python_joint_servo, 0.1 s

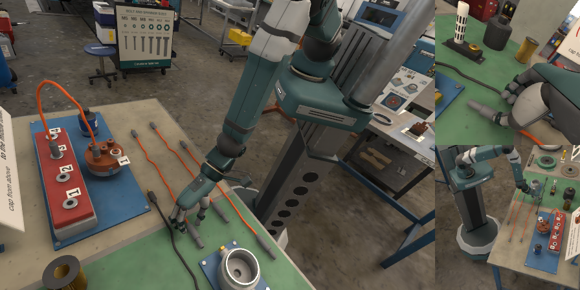R joints -57 62 108 -34 23, 346 483 861, -11 26 -96, 78 62 8, 29, tips 15 25 125, 21 69 125, 4 69 126. Torso joints 780. Base. Camera 356 800 1403, -6 -77 -63, -97 -10 21
arm.servo_j([-0.989, 1.082, 1.885, -0.600, 0.403])
arm.gripper.move(0.029)
arm.move_thumb(0.015, 0.025, 0.125)
arm.move_index(0.021, 0.069, 0.125)
arm.move_middle(0.004, 0.069, 0.126)
torso.move(0.780)
base.move(0.000, 0.000, 0.000)

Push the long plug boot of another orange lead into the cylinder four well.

arm.servo_j([-1.005, 1.127, 1.866, -0.623, 0.408])
arm.gripper.move(0.028)
arm.move_thumb(0.016, 0.025, 0.125)
arm.move_index(0.020, 0.068, 0.126)
